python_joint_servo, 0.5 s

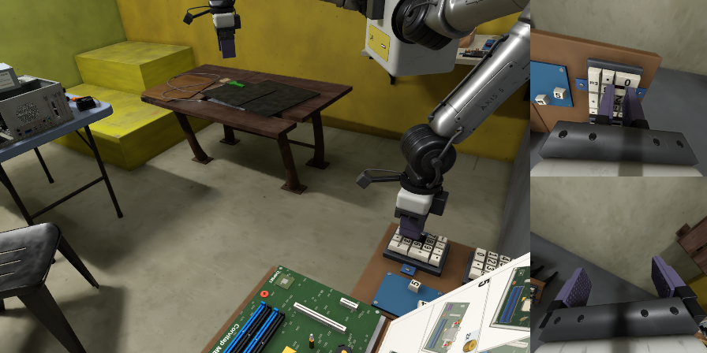R joints 103 10 -92 79 -78 92 59, 553 26 1088, 1 1 -100, 17 -99 -1, 94. L joints 25 117 -77 117 94 -36 -34, 181 607 852, 0 0 -100, -59 -81 0, 16. Torso joints 298. Base. Camera 449 1133 1338, 2 -84 -54, -100 3 -8
right.servo_j([1.794, 0.173, -1.604, 1.373, -1.360, 1.604, 1.029])
right.gripper.move(0.094)
left.servo_j([0.434, 2.038, -1.351, 2.049, 1.637, -0.631, -0.590])
left.gripper.move(0.016)
torso.move(0.298)
base.move(0.000, 0.000, 0.000)

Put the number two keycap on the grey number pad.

left.servo_j([0.428, 2.019, -1.356, 2.038, 1.621, -0.622, -0.578])
left.gripper.move(0.014)
